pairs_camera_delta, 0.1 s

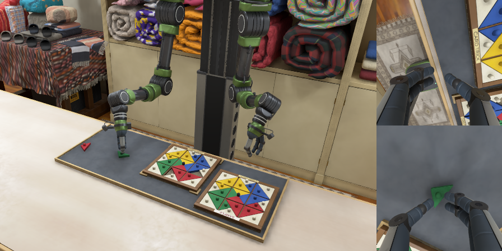R -311 108 1579, -4 88 48, -24 -47 85, 20, tips 0 -19 146, 12 18 147, -12 18 146. L 291 120 1502, -3 88 47, -75 30 -59, 20, tips 0 19 145, 12 -18 146, -12 -18 146. Base. Camera 1809, 3 -88 -48

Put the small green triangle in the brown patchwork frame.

R: position x=+0 y=+10 z=+5 grip=-9 thumb thumb_x=+0 thumb_y=+5 thumb_z=+0 index index_x=+0 index_y=-5 index_z=+0 middle middle_x=+0 middle_y=-4 middle_z=+0 | L: position x=+0 y=+0 z=+0 grip=-1 thumb thumb_x=+0 thumb_y=+0 thumb_z=+0 index index_x=+0 index_y=+0 index_z=+0 middle middle_x=+0 middle_y=+1 middle_z=+0 | base forward=+0 left=+0 turn_left=+0.0
